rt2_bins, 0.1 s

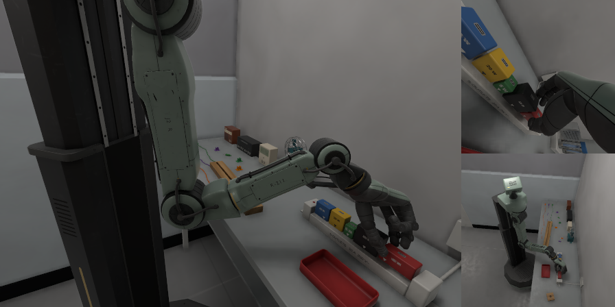R 569 110 922, 38 -37 -85, 75 66 5, 39, tips 19 27 149, 31 85 150, 8 86 149, -13 48 80. Base. Camera 332 -386 1287, -29 89 -36, 95 32 3

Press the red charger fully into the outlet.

0 130 130 132 138 138 128 168 128 128 128 128 128 128 128 128 128 128 128 128 128 128 128
